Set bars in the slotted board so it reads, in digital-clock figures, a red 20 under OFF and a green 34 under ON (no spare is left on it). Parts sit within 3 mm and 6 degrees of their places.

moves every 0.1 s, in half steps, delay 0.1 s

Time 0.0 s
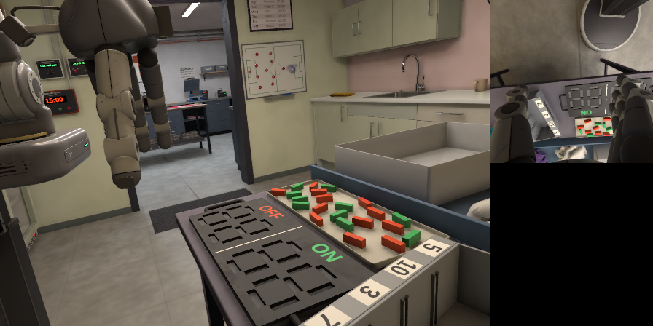C514 R467514348500600500478500598152t500408676i530590678m500590678r470590678e391398391

hold
Ri500503499r500503499
Ri500513494r500513494
Ri500520490r500520490
Ri500528483r500528483
Ri500521485r500521485
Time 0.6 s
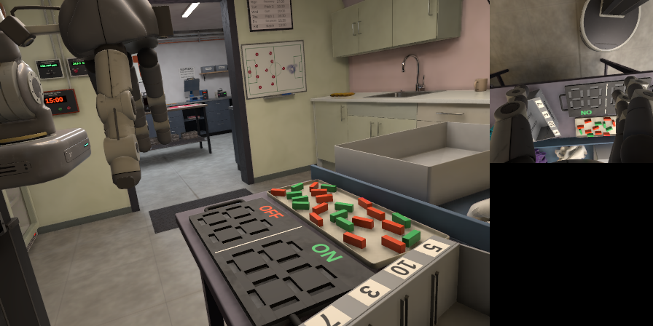C514 R467514348500600500478500598152t500408676i530606671m500590678r470606671e391398391

Ri500511491r500511491
Ri500505496r500505496
hold
Rt500501500i500507494m500499500r500507494
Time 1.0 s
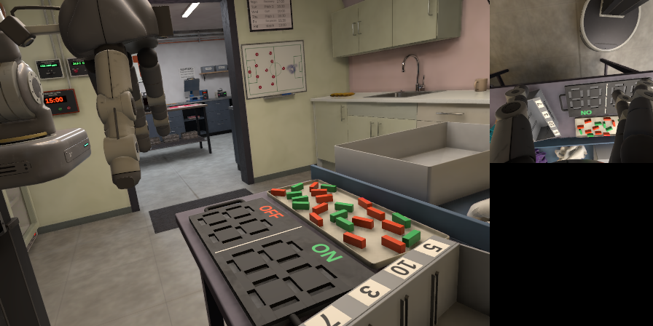C514 R467514348500600500478500598152t500407676i530619662m500590678r470619662e391398391

R505502505500498500500t500509500m500491500
R511504512500494500500t500512500i500503497m500488500r500503497
R524506525500488500500t500511499m500489499
R540512542500482500500t500509499m500490499
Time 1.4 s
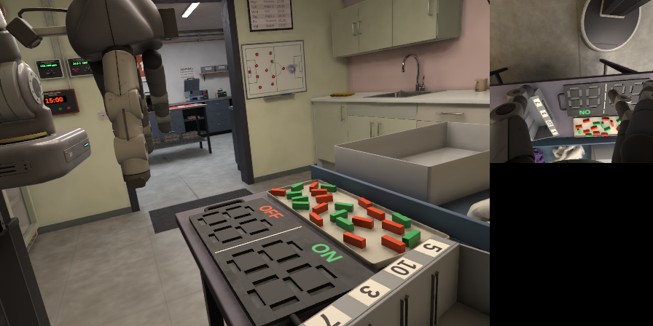C514 R469515350500600500475500597139t500417677i530624658m500579679r470624658e392399391

R555516555500476500500t500507500m500489500
R565518563500470500500t500507500m500488500
R566520567500468500500t500507500m500488500
R566520569500468498500t500507500m500488500
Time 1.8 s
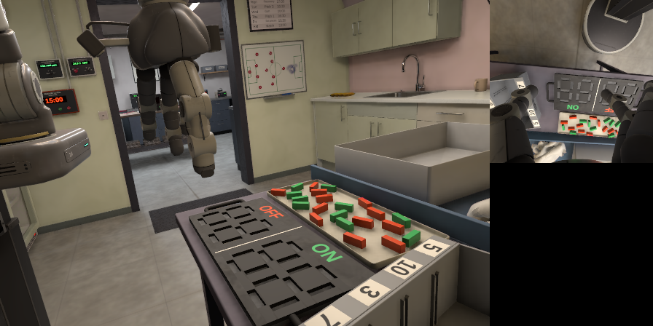C514 R481518362500600500456500590117t500426676i530625657m500566678r470625657e398401388

R566518569500468498500t500508500m500488500
R568518567500470500500t500508500m500488500
R560518560500474500500t500509500m500488500
R548516549500478498500t500509499m500488500
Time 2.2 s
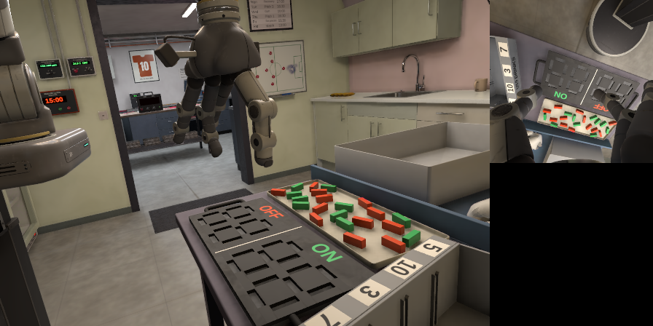C514 R496523377499600500436500577094t500434676i530625657m500551678r470625657e409406385

R532510536502484498500t500510499m500488500
R519504522502490498500t500510500m500488500
R512502510500494500500t500510500m500488500
R505500505t500511500m500488500
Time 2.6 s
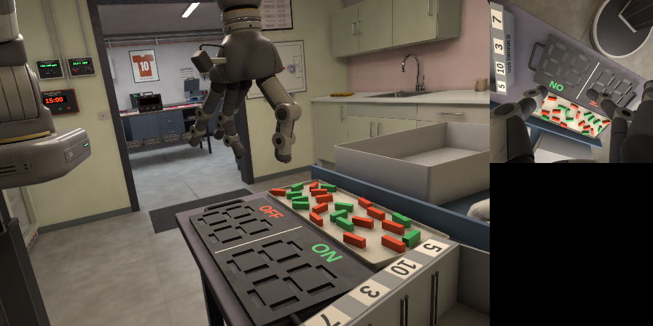C514 R503525384500600500428500569069t500445676i530625657m500537678r470625657e415409384

Rt500512500m500488500
R500500500t500512500m500488500
Rt500512500m500495500
Rt500512500m500495500
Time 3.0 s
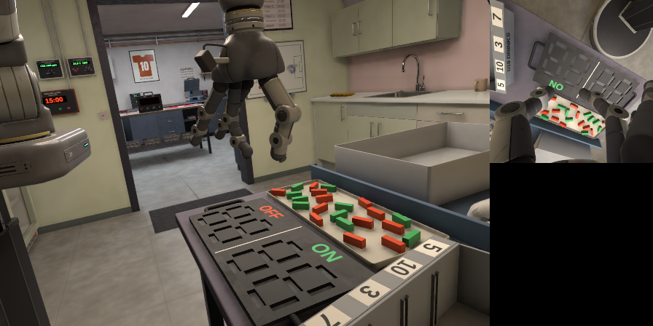C514 R503525384500600500427500569042t500458676i530625657m500523678r470625657e416410384

Rt500512500m500497500
Rt500512500m500497500
Rt500512500
Rt500501500i500499501m500496499r500499501
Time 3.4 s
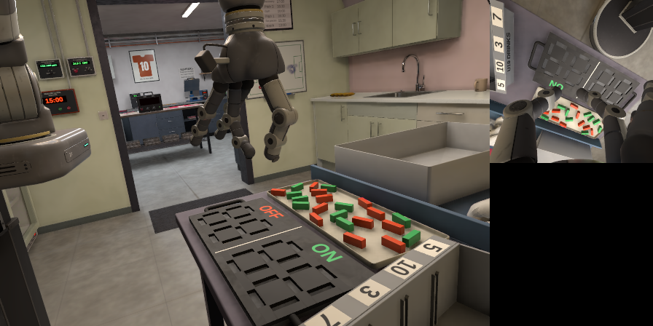C514 R503525384500600500427500569025t500471676i530625657m500519678r470625657e416410384

Rt500501500i500501500m500499500r500501500
Rt500501500
R507500503t500501500m500502500
R520500506t500496500i500499501m500508500r500499501
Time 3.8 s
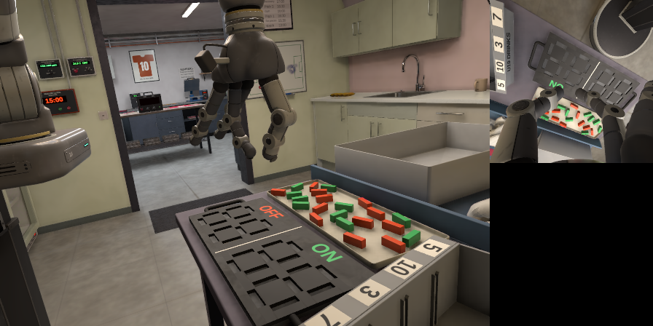C514 R504525384500600500427500569020t500474676i530625657m500518678r470625657e416410384

R544500515t500491500m500514500
R571500523500504500500t500490500m500514500e554536492
R592500529502508500500
R603500531502508500500
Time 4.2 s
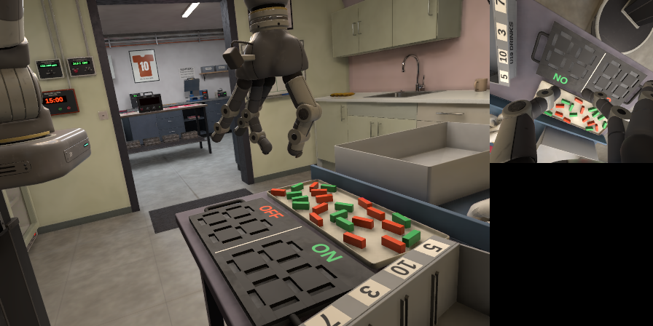C514 R515525388499600500429499570041t500466676i530624657m500531678r470624657e424414383

R603510532500508500500
R599524531500508500500
R582550527500508500500
R559580518500508500500
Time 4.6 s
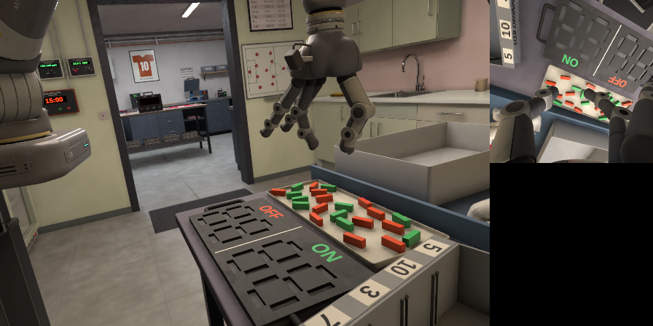C514 R538528395498600502433498575046t500464676i530624657m500534678r470624657e443428386

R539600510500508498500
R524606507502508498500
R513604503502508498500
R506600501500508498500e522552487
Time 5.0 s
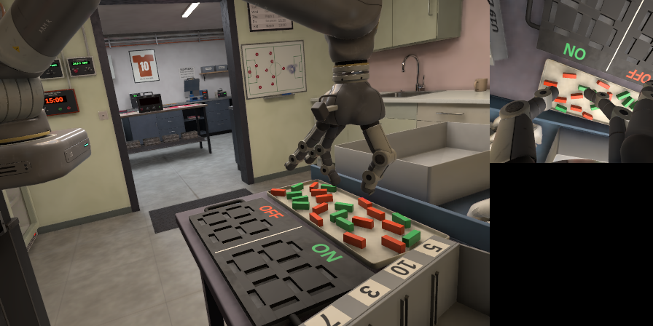C514 R546550398497600502438496579047t500464676i530624657m500534678r470624657e455444388

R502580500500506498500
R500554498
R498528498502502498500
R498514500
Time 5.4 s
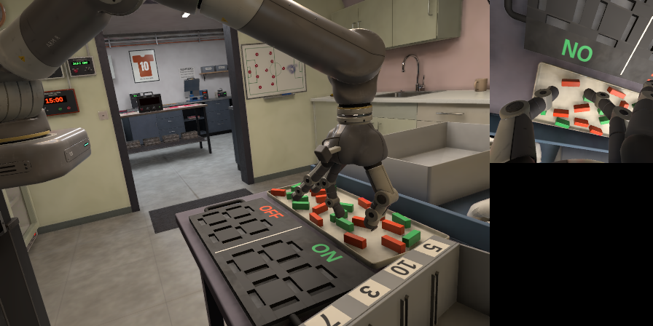C514 R547566398498600502441497581047t500464676i530624657m500534678r470624657e459454386

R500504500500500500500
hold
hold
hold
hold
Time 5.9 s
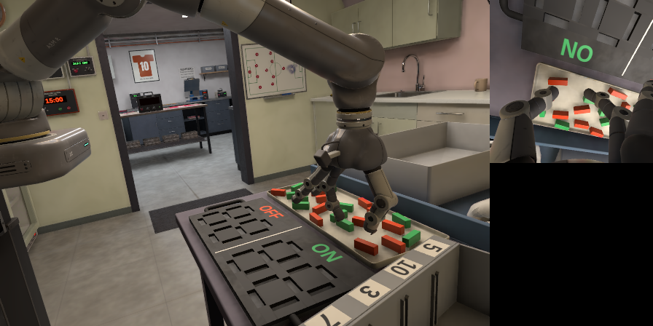C514 R546567398498600503442497581047t500464676i530624657m500534678r470624657e460455386

R503498493
R507496484
R512502471
R517510466
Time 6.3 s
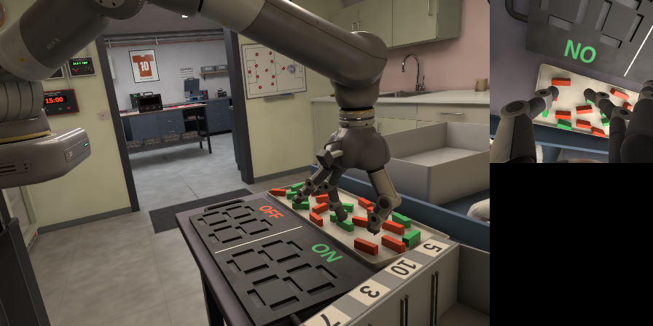C514 R548566395498600503442497581047t500464676i530624657m500534678r470624657e460455386

R511516477
R504514491
R500510498
R500506500
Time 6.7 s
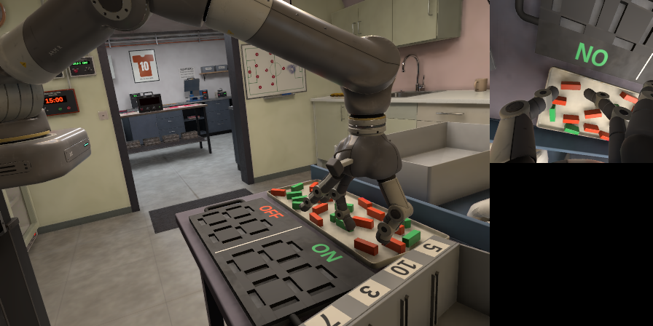C514 R550569391498600503442496581047t500464676i530624657m500534678r470624657e461459385

hold
hold
hold
R500518500
R500536500
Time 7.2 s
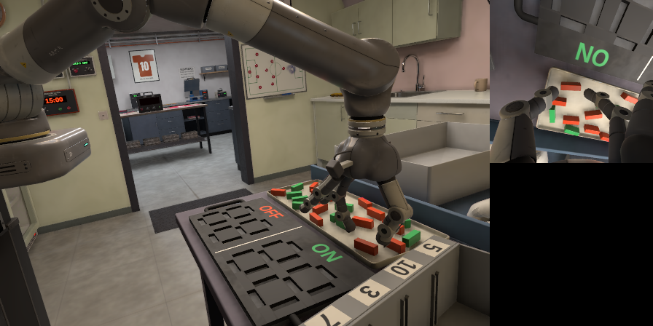C514 R550570391498600503442497581047t500464676i530624657m500534678r470624657e461460385

R500532500
R500514500t500505500m500496500
Rm500495500
Rt500505500
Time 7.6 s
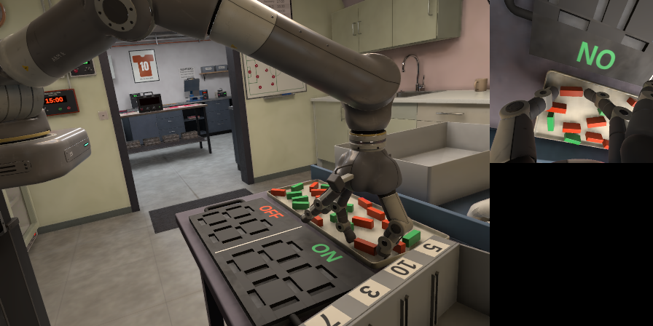C514 R550576391498600503442497581045t500465676i530624657m500533678r470624657e462463385

Rt500501500m500499500
Rt500504499i500498502m500494499r500498502
R500498500500502500500i500494505m500494498r500494505
Rt500505498i500493506m500493498r500493506
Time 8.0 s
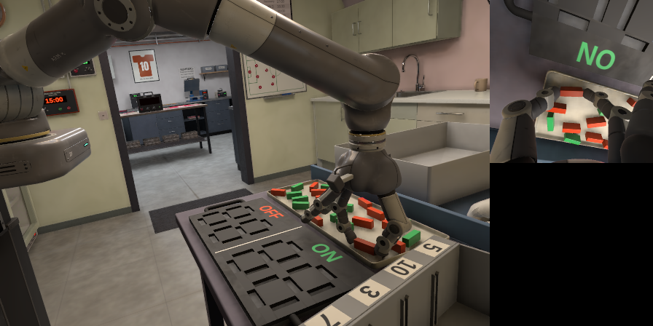C514 R550575391498600503442497581041t500467676i530623658m500531678r470623658e462463385

Rt500505499i500493505r500493505
R500498500i500494505r500494505
R500488500t500504499i500495504m500494499r500495504
R496474501i500495503r500495503
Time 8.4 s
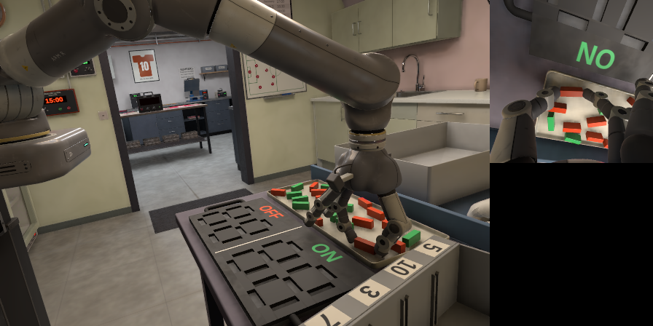C514 R550575391498600503442497582040t500468676i530615665m500531678r470615665e462463385

R480456511500502500500i500500499r500500499
R462444521500504500500i500501499r500501499
R438456534500506500500t500503499i500497501m500494499r500497501
R418478547500506502500i500496503r500496503
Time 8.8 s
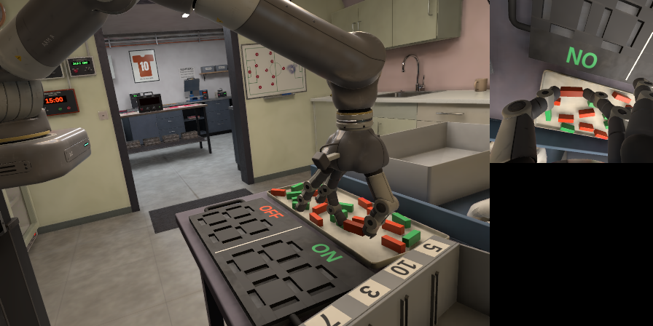C514 R544565394499600502444497583040t500468676i530613666m500531678r470613666e458453384

R409492553500506502500i500497502r500497502e455434491
R407496553502506500500e458440495
R405498552500506502500e462442504
R407498553500508502500e466446512
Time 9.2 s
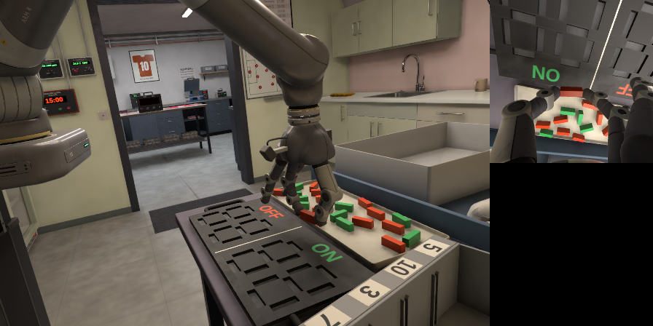C514 R523563406499600503448497586040t500468676i530609668m500531678r470609668e448437383

R409502553502508502500
R407500551502506502500
R407498551500506502500
R407500553500506502500
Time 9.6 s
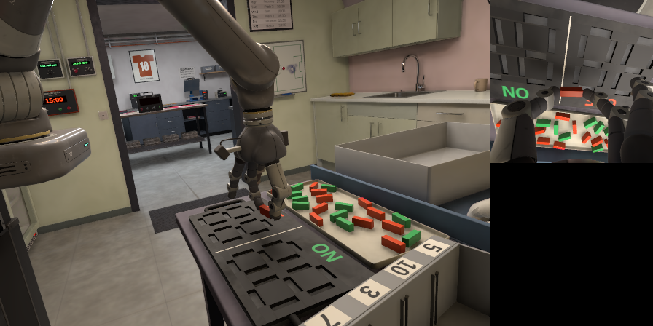C514 R503563417499600503453497588040t500468676i530609669m500531678r470609669e441426387

R409500553500506502500
R409500551500506502500
R407500551500506502500
R409502551500506502500
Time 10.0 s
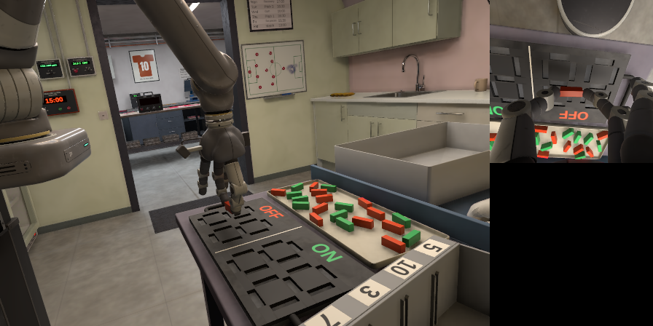C514 R482564429499600503458497591040t500468676i530609669m500531678r470609668e434416394

R420510546500506502500
R436520537502506502500
R462524521
R481522508
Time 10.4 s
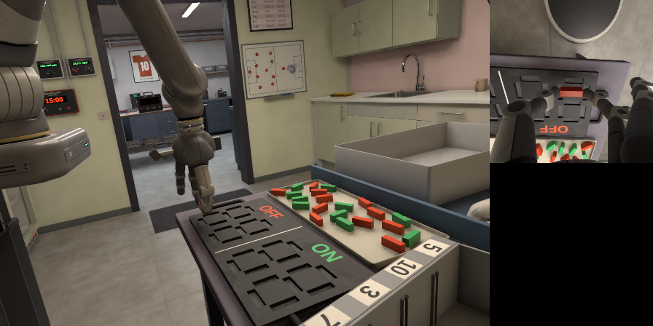C514 R466567438499600503462497593040t500468676i530609669m500531678r470609668e431411404

R495514503
R500506502500500500500
R502502500
R500502500
